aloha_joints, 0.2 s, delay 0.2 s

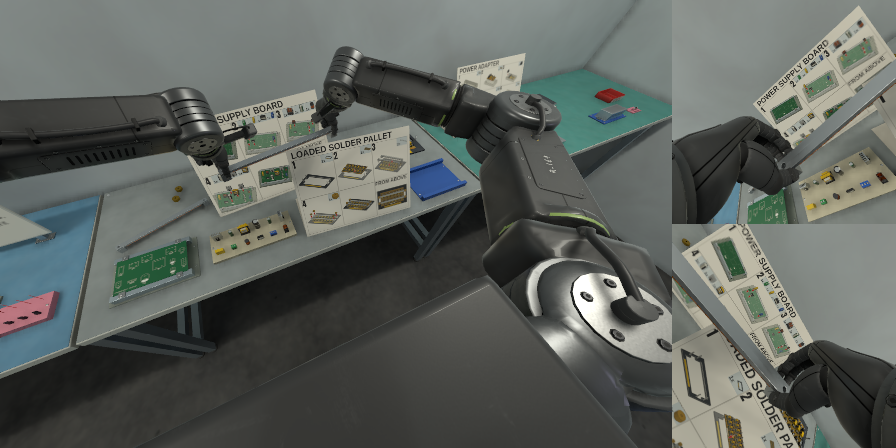R joints 86 46 -82 91 54 -70 33, 641 -243 1138, 7 -24 -97, 98 18 2, 12, tips 13 27 104, 20 52 105, 6 52 105, -9 35 47, -18 35 43. L joints 109 21 -112 96 67 -71 92, 584 48 1140, 2 1 -100, -98 -18 -2, 12, tips 13 -27 104, 21 -51 105, 5 -51 105, -9 -35 47, -18 -35 43. Torso joints 841. Base. Camera 121 -30 1500, 52 -23 -83, -40 -92 0
[1.909, 0.370, -1.955, 1.684, 1.164, -1.248, 1.607, 0.15, 0.013, -0.027, 0.104, 0.021, -0.051, 0.105, 0.005, -0.051, 0.105, -0.009, -0.035, 0.047, -0.018, -0.035, 0.043, 1.501, 0.804, -1.435, 1.583, 0.946, -1.226, 0.584, 0.15, 0.013, 0.027, 0.104, 0.020, 0.052, 0.105, 0.006, 0.052, 0.105, -0.009, 0.035, 0.047, -0.018, 0.035, 0.043, 0.841, 0.000, 0.000, 0.000]

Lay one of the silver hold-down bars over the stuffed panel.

[1.979, 0.303, -1.983, 1.613, 1.258, -1.224, 1.591, 0.00, 0.016, -0.054, 0.091, 0.018, -0.037, 0.099, 0.004, -0.037, 0.099, -0.009, -0.035, 0.047, -0.018, -0.035, 0.043, 1.539, 0.809, -1.415, 1.526, 1.000, -1.227, 0.497, 0.00, 0.017, 0.054, 0.092, 0.018, 0.037, 0.099, 0.004, 0.039, 0.099, -0.008, 0.035, 0.047, -0.018, 0.035, 0.043, 0.841, 0.000, 0.000, 0.000]
